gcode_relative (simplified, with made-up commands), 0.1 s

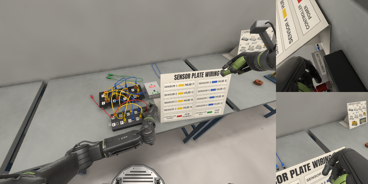R 467 -357 341, 30 36 -88, 77 -64 0, 11, tips 18 29 107, 17 66 108, 7 44 74, -10 40 66, -21 39 59. L 477 -51 50, 79 46 -41, -50 87 1, 11, tips 16 -28 106, 17 -66 107, 7 -43 70, -10 -40 62, -22 -39 55. Base. Head 0 48. Camera 101 -3 619, 67 0 -74, 0 -100 0

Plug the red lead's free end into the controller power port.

T1 G91 G1 X0.0 Y0.0 Z0.0 A0.0 B0.0 C0.0 S13.3
T2 G91 G1 X-4.8 Y-3.1 Z11.8 A0.0 B0.0 C0.0 S11.4
